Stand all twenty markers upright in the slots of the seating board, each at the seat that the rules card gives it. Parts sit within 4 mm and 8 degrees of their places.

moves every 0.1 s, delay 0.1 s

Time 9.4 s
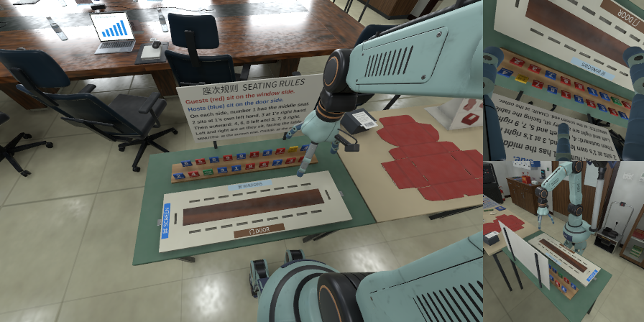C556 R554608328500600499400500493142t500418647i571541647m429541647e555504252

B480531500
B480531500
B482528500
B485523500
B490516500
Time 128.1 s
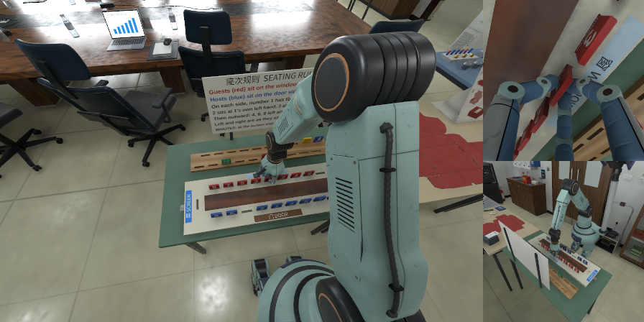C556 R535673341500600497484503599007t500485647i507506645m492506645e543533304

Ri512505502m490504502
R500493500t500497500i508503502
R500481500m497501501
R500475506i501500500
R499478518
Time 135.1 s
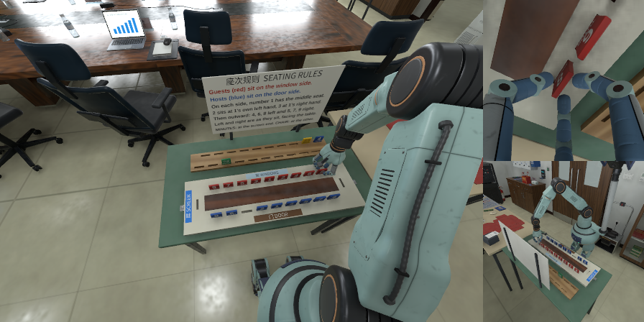C556 R596668351502600496484504599027t500477647i518511646m482511647e575536305

R494487536i501500500m499500500
R493496547501500501500
R492501552
R491502552
R492503552
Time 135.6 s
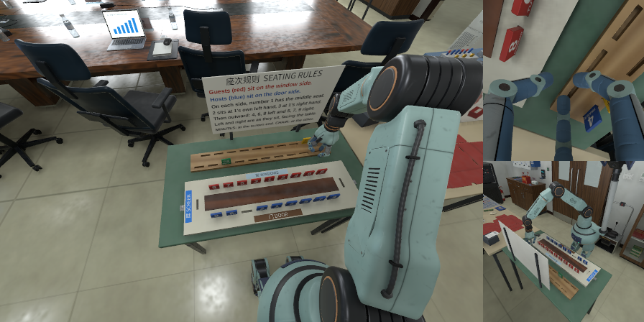C556 R592663374501600496484504599028t500478647i519511646m481511647e573542311

R492503551501500501500
R493503544
R495502534
R496501522
hold
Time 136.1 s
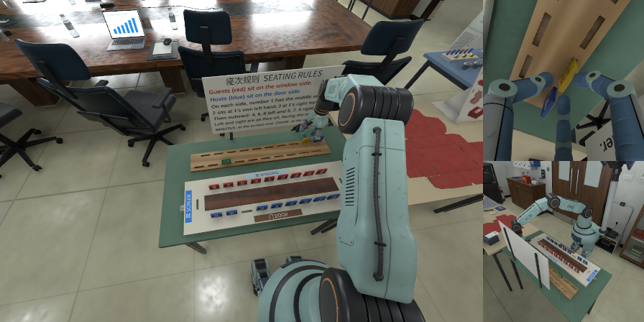C556 R588665397500600496484504599028t500478647i519511646m481511647e572562322

R500500502
hold
hold
R500505500
R500511500t500505500i496498500m504497500
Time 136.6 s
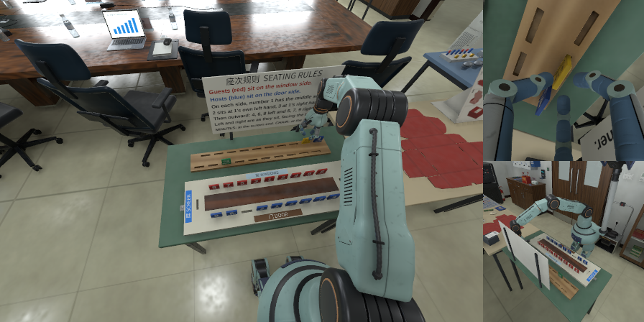C556 R588665398500600497484503599028t500478647i519511646m481511647e571564323

R500514500
R500514500t500505500i496497500m505497500
R500513500t500505500i496497500m505497500
R500511500t500505500i496497500m505498500
Rt500505500i496498500m505497500
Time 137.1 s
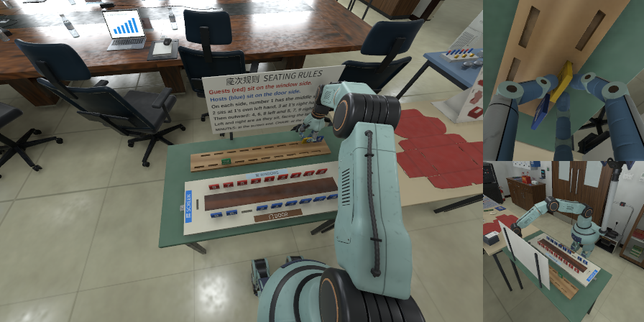C556 R588672398500600497484503599016t500484647i514508647m486508647e572568324

Rt500500499i496497500m501499500
Rt500505498i494496497m506496497
R500501500t500514493i484490490m517490489
Rt500522488i477486482m525485481
Rt500522486i478485481m523485480
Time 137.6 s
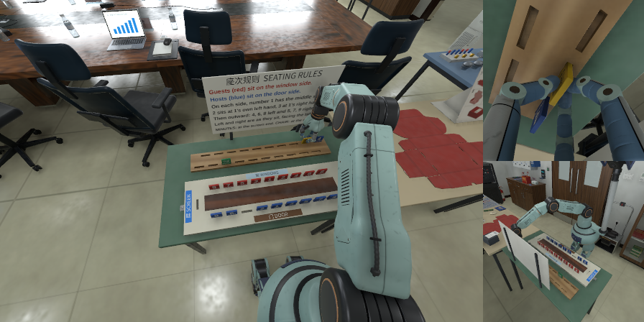C556 R588673398500600497484503599004t500487646i507506645m494506645e572569325

R500497500t500522487i479486483m521485483
R500485500
R500472499501499500500t500522487i479485482m521485482
R503467492500495500500
R507471483500490500500
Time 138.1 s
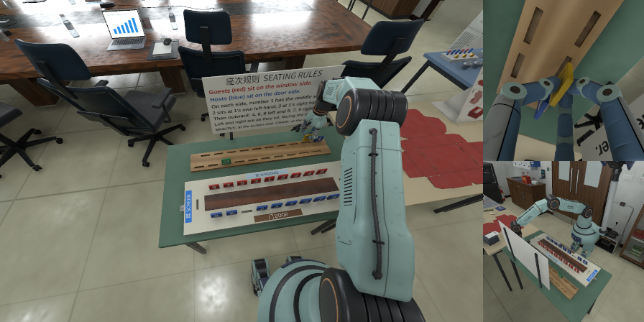C556 R588665397500600498483502598003t500488646i506506644m495506644e571565323

R511481477500485500500
R512490474499482500500
R512497473499481500500
R512499474500481499500
R511500475500481499500
